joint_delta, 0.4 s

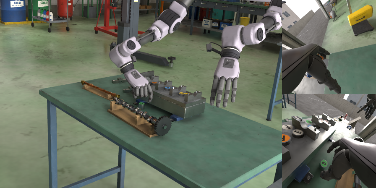R joints 24 27 50 63 -86 -89, 439 -409 54, -16 6 -99, 35 94 0, 42, tips 15 7 124, 24 85 125, 5 43 74, -11 41 66, -27 38 59. L joints 59 -18 21 157 46 -156, 705 -47 209, 0 0 -100, -100 0 0, 96, tips 15 12 123, 26 -105 124, 5 -106 125, -16 -106 122, -40 -102 103. Torso joints 620. Base. Camera 1891 70 609, -90 -30 -33, -34 94 6

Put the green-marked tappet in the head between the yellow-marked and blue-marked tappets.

R552484372480535427481t500514500i499487500m500500500r500500500l500500500 L497500505500502498500 B500500500
